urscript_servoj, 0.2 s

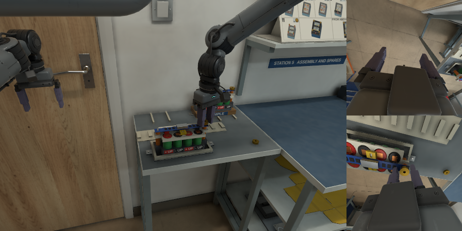R joints 45 78 -92 115 -50 -26 99, 262 -395 114, 0 0 -100, 32 -95 0, 33. L joints 1 -2 -13 106 -5 -107 18, 418 146 174, 0 0 -100, 0 -100 0, 94. Torso joints 582. Base. Camera -325 -77 507, 83 -27 -49, -30 -95 2
servoj([0.7814, 1.3564, -1.5978, 2.0050, -0.8695, -0.4519, 1.7250]) # right
rq_move(165) # right
servoj([0.0108, -0.0275, -0.2253, 1.8501, -0.0843, -1.8677, 0.3061]) # left
rq_move(0) # left
set_torso([0.582])
set_base([0.000, 0.000, 0.0000])

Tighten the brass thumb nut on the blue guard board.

servoj([0.8118, 1.3552, -1.6277, 2.0071, -0.8694, -0.4507, 1.2343]) # right
servoj([0.0105, -0.0276, -0.2252, 1.8510, -0.0843, -1.8684, 0.3060]) # left
